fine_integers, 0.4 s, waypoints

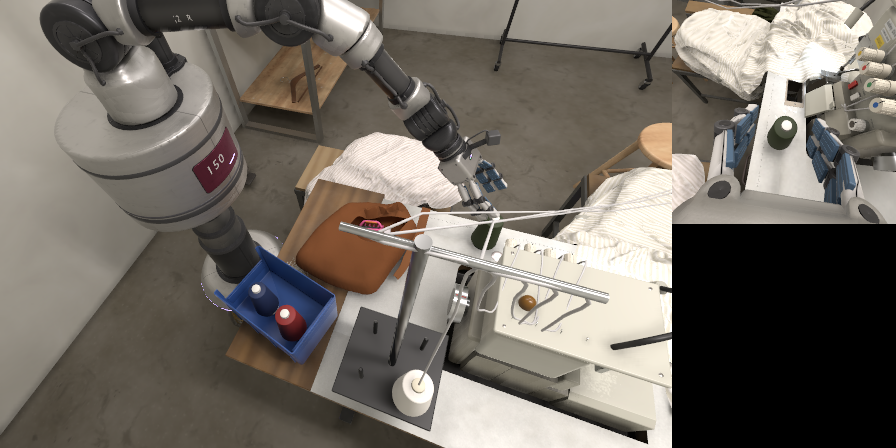R 781 148 164, 70 -6 -71, -8 -100 0, 79. Camera 667 -420 810, -26 50 -83, 93 36 -8
78133,14829,16386,28699,-1136,11838,7924

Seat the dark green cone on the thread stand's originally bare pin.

79898,13671,9587,28692,-1130,11844,7921
